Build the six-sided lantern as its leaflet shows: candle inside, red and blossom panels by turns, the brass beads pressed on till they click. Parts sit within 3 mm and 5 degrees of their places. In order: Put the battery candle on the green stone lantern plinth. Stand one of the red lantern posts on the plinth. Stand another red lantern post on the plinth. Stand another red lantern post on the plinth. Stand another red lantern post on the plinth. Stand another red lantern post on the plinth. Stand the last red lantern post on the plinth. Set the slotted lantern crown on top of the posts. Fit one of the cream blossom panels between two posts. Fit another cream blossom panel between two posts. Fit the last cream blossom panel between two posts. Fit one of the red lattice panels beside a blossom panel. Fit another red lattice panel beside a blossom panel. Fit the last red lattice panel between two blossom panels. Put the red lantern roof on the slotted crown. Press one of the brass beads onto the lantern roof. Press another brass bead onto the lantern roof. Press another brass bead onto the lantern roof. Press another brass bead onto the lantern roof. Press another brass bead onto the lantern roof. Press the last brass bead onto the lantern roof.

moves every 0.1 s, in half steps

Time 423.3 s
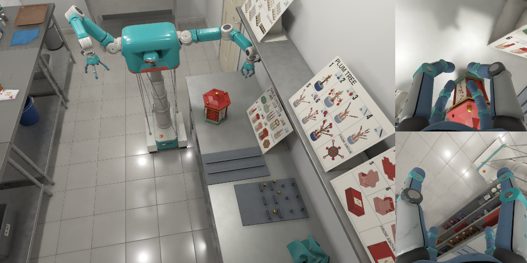C554 R326795592500600501598500518126t500427623i572500623m500572623r428500623e293732656 L593830621500600502594500467031t500522623i522500623m500478623r478500623e554779681

L522500516
L506498505
hold
hold
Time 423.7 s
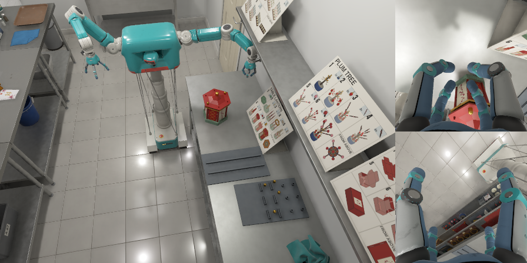C554 R326795592500600501598500518126t500427623i572500623m500572623r428500623e293732656 L595830622500600501594500467031t500522623i522500623m500478623r478500623e554779681

hold
B503500501
B508500501
B514500501
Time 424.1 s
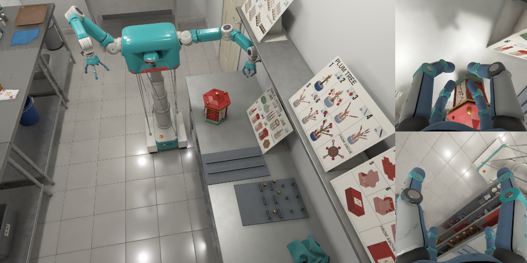C554 R326795590500600500598500518126t500427623i572500623m500572623r428500623e294732654 L595830620500600501594500467031t500522623i522500623m500478623r478500623e554779679

B520500501
B526500501
B532500501
B537500501
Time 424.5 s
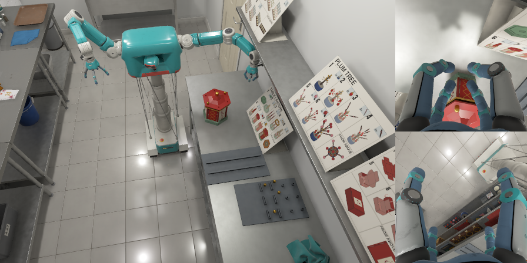C554 R328795578500600500598500518126t500427623i572500623m500572623r428500623e296732643 L598830608500600501594500467031t500522623i522500623m500478623r478500623e556779668

B542500500
B547500500
B551500500
B556500500
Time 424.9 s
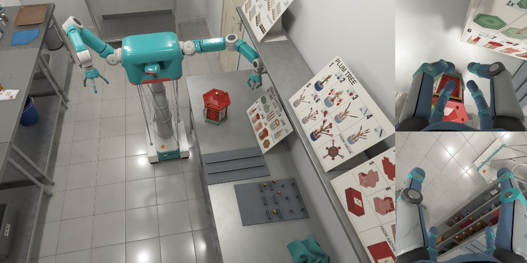C554 R332795559500600500598500518126t500427623i572500623m500572623r428500623e300732622 L601830589500600501594500467031t500522623i522500623m500478623r478500623e560779648

B559500500
B563500500
B566500500
B568500500
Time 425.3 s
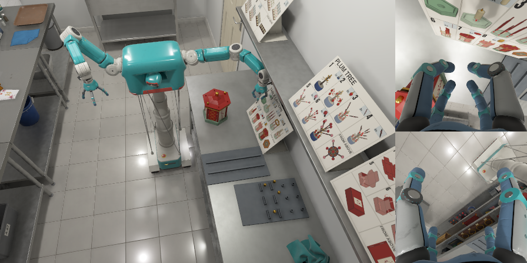C554 R338795528500600501598500518126t500427623i572500623m500572623r428500623e305732595 L607830558500600501594500467031t500522623i522500623m500478623r478500623e565779621

B570500500
B572500500
B571500500
B572500500
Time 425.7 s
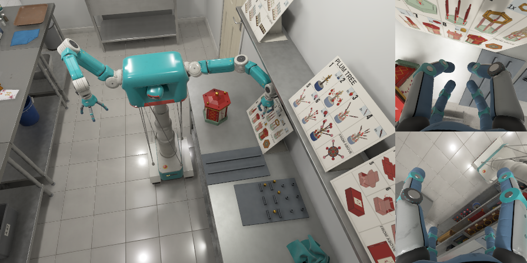C554 R343795501500600501598500518126t500427623i572500623m500572623r428500623e310732564 L612830531500600501594500467031t500522623i522500623m500478623r478500623e571779590

B572500500
B572500500
B570500500
B568500500
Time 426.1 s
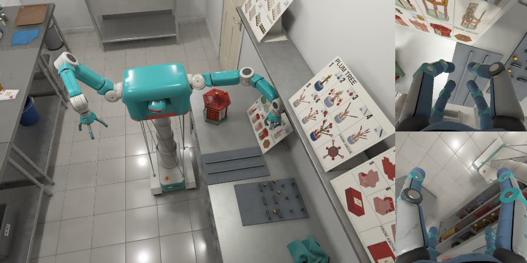C554 R349795466500600501598500518126t500427623i572500623m500572623r428500623e316732533 L618830496500600502594500467031t500522623i522500623m500478623r478500623e577779559

B567500500
B564500500
B559500500
B556500500
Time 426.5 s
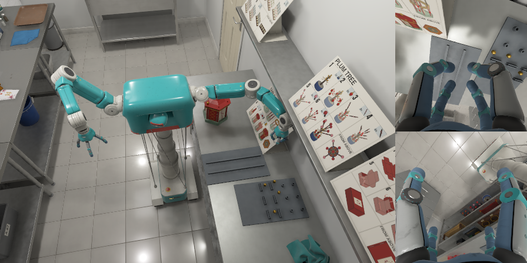C554 R354795442500600501598500518126t500427623i572500623m500572623r428500623e321732506 L623830472500600502594500467031t500522623i522500623m500478623r478500623e582779531

B553500500
B548500500
B543500500
B539500500
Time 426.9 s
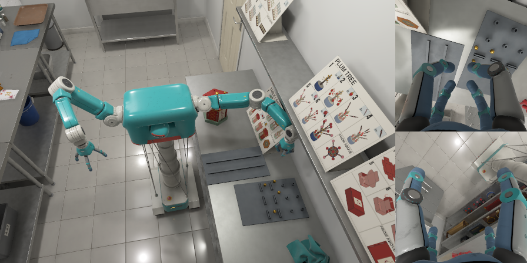C554 R358795420500600501598500518126t500427623i572500623m500572623r428500623e325732484 L627830451500600502594500467031t500522623i522500623m500478623r478500623e586779510

B533500500
B527500500
B522500500
B516500500
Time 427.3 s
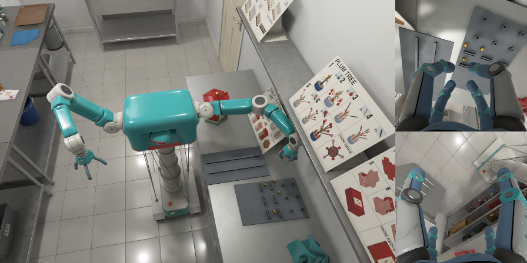C554 R360795407500600501598500518126t500427623i572500623m500572623r428500623e328732472 L629830437500600502594500467031t500522623i522500623m500478623r478500623e588779497

B510500500
hold
hold
hold
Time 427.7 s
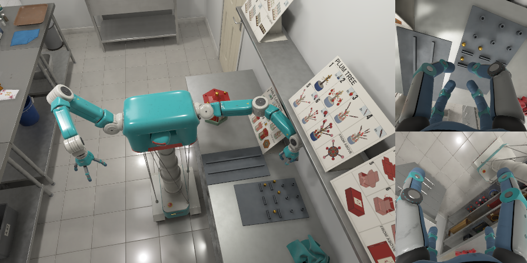C554 R360795406500600501598500518126t500427623i572500623m500572623r428500623e328732469 L629830436500600501594500467031t500522623i522500623m500478623r478500623e589779495

hold
hold
hold
hold
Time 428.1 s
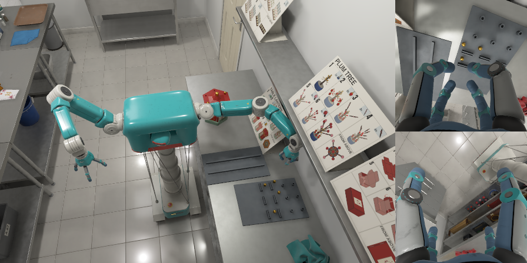C554 R360795406500600501598500518126t500427623i572500623m500572623r428500623e328732469 L629830436500600501594500467031t500522623i522500623m500478623r478500623e589779495

L497526500
L496558495
L497580492
L494592492498502501500
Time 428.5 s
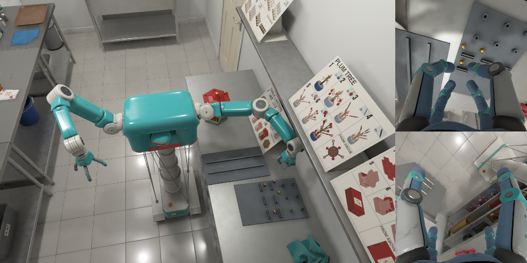C554 R360795406500600501598500518126t500427623i572500623m500572623r428500623e328732469 L629844435500600501594500467031t500522623i522500623m500478623r478500623e589782494

L492598493
L494598492497500500500
L495600494
L496600495
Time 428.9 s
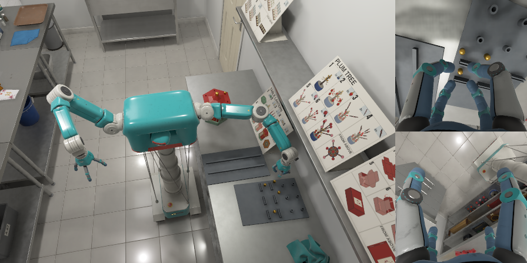C554 R360795406500600501598500518126t500427623i572500623m500572623r428500623e328732469 L628866433500600500594500466031t500522623i522500623m500478623r478500623e590791492

L498592497
L496586498
L497566500
L500548500
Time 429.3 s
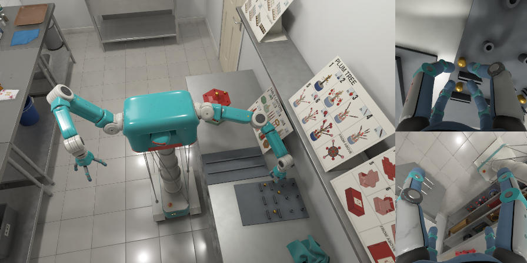C554 R360795406500600501598500518126t500427623i572500623m500572623r428500623e328732469 L627884433500600500594500466031t500522623i522500623m500478623r478500623e589802488

L501524502
hold
hold
hold
L499516498500502500500
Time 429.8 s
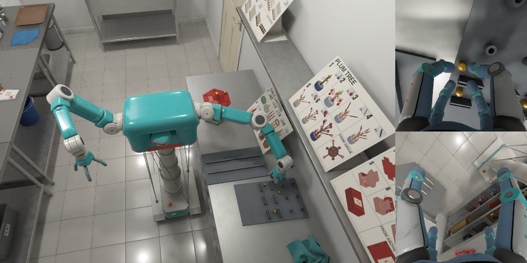C554 R360795406500600501598500518126t500427623i572500623m500572623r428500623e328732469 L627886433500600500594500466031t500522623i522500623m500478623r478500623e589804487

L498536497
L496540498
L499528498
L500514500
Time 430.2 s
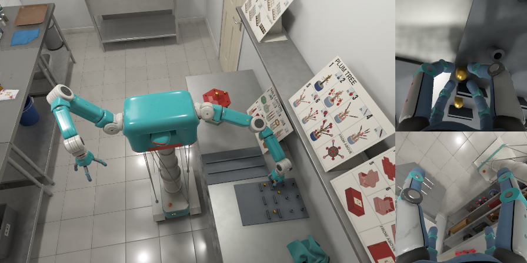C554 R360795406500600501598500518126t500427623i572500623m500572623r428500623e328732469 L627894432500600500594500465031t500522623i522500623m500478623r478500623e587809484

hold
hold
hold
Lt500492500i493500500m500508500r508500500
Lt500489500i489500500m500511500r511500500
